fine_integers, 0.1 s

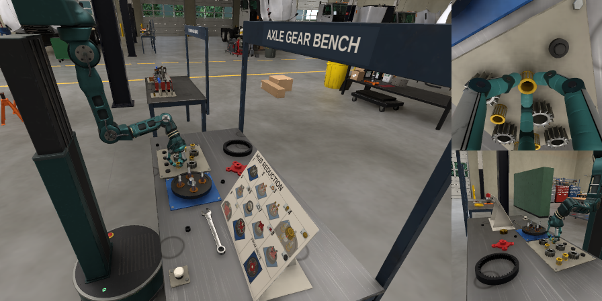R 399 -4 27, 0 0 -100, -56 83 0, 22, tips 0 -18 152, 17 10 152, -17 10 152. Base. Camera 274 -1100 708, 30 82 -49, 94 -33 2
39885,-431,2711,9173,-30044,-14,2168,0,-1800,15234,1703,983,15229,-1710,987,15181,0,0,0

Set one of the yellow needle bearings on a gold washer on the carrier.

39957,-642,4104,9173,-30045,-14,656,0,-574,14687,144,107,14455,-351,211,14465,0,0,0
